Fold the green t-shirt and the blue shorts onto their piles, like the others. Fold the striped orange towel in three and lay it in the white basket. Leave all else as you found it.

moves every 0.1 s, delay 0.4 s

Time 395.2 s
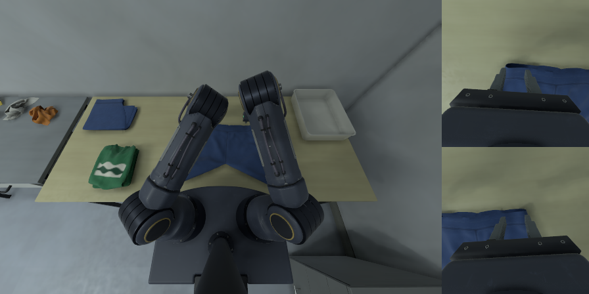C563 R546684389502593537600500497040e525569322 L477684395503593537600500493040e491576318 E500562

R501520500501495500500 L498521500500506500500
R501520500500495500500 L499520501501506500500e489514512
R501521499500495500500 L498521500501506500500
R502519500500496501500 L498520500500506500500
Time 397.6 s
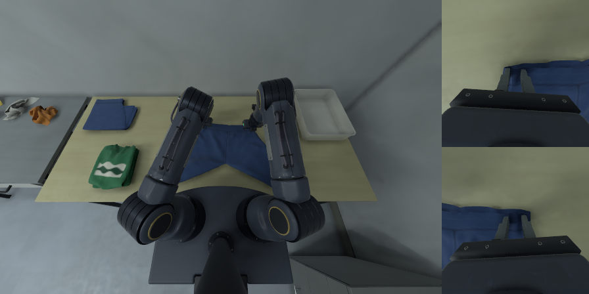C563 R547702390496593537599499511026e540579331 L477702396509592537597500476018e482585328 E500562

R496502498499500500492 L503503497
R496502498499500500492 L504503497
R496502498 L504503497
L503503498
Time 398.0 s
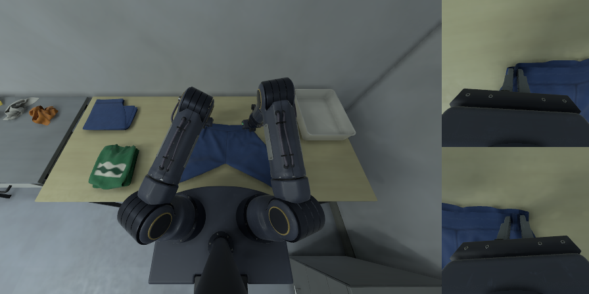C563 R545702390496592538599500511016e540579331 L478702396509592537597500476009e482585327 E500562

hold
hold
hold
Re508502502
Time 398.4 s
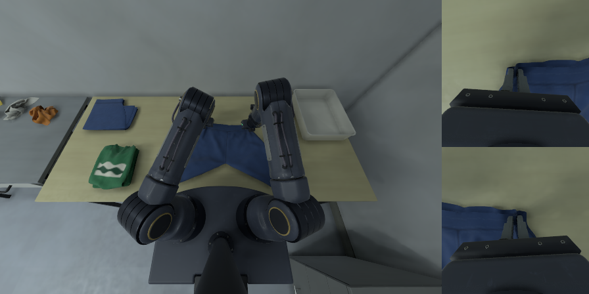C563 R544702390496593538599500511008e538579331 L478702396509592537597500476009e483585327 E500562

Re515501503
hold
Re512502502
hold
Re511503502
